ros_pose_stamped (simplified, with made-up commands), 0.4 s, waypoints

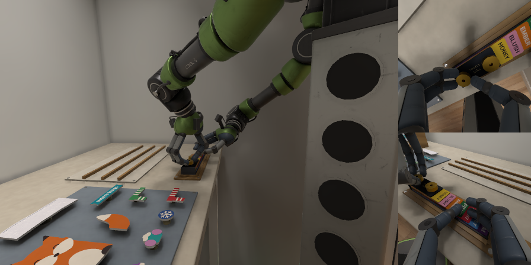R 337 62 33, 24 88 -42, 97 -19 17, 7, tips 0 -13 146, 12 11 147, -12 11 147. L 245 168 32, -1 6 -100, 7 -100 -6, 19, tips 0 18 129, 12 -17 131, -12 -18 131. Base. Camera -231 466 218, 80 -57 -17, -58 -81 -3
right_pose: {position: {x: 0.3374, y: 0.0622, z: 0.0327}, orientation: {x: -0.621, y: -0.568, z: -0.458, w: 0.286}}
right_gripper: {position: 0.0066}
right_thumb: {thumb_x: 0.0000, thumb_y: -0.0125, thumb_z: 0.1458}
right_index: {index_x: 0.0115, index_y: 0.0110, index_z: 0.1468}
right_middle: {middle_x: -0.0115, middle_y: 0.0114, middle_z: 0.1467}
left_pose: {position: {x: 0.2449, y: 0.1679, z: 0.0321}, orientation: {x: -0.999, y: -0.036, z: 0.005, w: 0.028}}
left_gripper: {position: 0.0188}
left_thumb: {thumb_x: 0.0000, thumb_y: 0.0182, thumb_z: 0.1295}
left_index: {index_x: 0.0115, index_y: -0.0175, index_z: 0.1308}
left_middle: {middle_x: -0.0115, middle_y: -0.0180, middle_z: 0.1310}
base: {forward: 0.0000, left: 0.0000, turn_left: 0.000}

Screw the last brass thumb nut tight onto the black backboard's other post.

right_pose: {position: {x: 0.3357, y: 0.0623, z: 0.0294}, orientation: {x: -0.624, y: -0.569, z: -0.453, w: 0.287}}
right_gripper: {position: 0.0051}
right_thumb: {thumb_x: 0.0000, thumb_y: -0.0128, thumb_z: 0.1458}
right_index: {index_x: 0.0115, index_y: 0.0102, index_z: 0.1459}
right_middle: {middle_x: -0.0115, middle_y: 0.0092, middle_z: 0.1465}
left_pose: {position: {x: 0.2450, y: 0.1669, z: 0.0324}, orientation: {x: -0.965, y: -0.262, z: 0.008, w: 0.022}}
left_gripper: {position: 0.0026}
left_thumb: {thumb_x: 0.0000, thumb_y: 0.0138, thumb_z: 0.1270}
left_index: {index_x: 0.0115, index_y: -0.0132, index_z: 0.1293}
left_middle: {middle_x: -0.0115, middle_y: -0.0139, middle_z: 0.1286}
base: {forward: 0.0000, left: -0.0001, turn_left: 0.000}
